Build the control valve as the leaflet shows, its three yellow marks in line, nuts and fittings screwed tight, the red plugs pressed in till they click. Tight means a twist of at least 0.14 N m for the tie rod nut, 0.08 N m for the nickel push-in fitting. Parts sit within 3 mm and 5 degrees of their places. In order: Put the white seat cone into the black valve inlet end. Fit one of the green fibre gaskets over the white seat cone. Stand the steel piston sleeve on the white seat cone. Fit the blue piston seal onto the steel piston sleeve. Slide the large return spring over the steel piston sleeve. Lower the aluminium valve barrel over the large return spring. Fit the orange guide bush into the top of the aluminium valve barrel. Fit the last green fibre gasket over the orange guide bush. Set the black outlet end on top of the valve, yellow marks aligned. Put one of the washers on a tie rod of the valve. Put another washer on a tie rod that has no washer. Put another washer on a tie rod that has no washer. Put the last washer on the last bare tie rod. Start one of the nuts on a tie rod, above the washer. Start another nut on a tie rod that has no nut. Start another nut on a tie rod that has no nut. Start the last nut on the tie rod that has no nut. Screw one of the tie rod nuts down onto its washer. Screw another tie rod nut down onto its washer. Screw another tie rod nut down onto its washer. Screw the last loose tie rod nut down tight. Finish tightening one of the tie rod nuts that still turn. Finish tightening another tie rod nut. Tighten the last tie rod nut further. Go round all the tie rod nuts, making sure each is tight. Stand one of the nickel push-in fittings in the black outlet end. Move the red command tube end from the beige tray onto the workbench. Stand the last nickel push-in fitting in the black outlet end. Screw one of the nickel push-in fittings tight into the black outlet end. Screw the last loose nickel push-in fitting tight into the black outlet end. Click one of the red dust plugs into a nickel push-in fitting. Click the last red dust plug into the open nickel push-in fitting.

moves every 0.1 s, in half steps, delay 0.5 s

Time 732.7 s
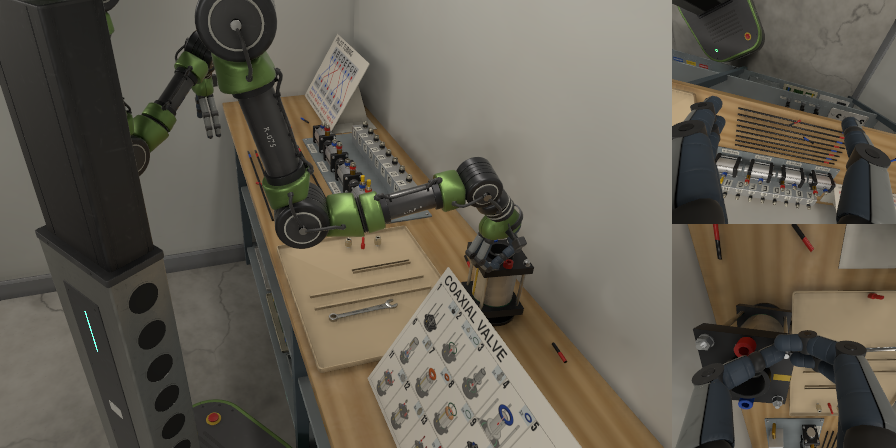C533 R585689489500600499407500464000t500492629i512500627m488513632e483645472 L409662619500600500456500590126t500575645i512426647m488426647e376647539

R502496507503384499500i500505502
R499498504503388499500
R497500501502418501500i500502501
R497498501502452501500m500499500
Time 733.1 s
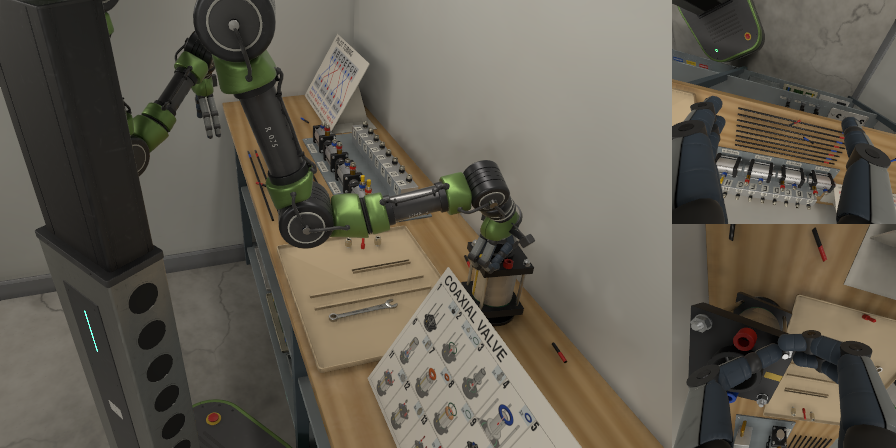C533 R585689489500600499423499437006t500488629i512505627m488517632e486644471 L409662619500600500456500590126t500575645i512426647m488426647e376647539

hold
hold
hold
hold
